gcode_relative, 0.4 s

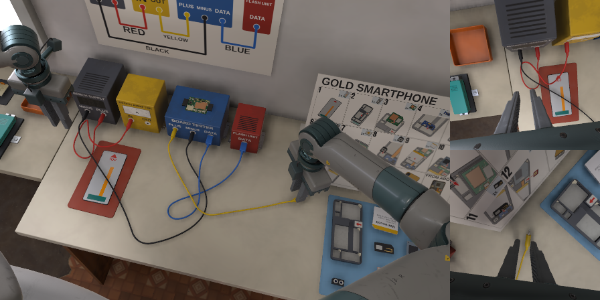R 565 -338 36, 0 0 -100, -84 -54 0, 23. L 570 301 136, 0 0 -100, 0 -100 0, 23. Base. Camera 62 -233 985, 52 10 -85, 23 -97 2

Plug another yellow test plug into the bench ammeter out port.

T1 G91 G1 X-2.1 Y-1.7 Z-17.1
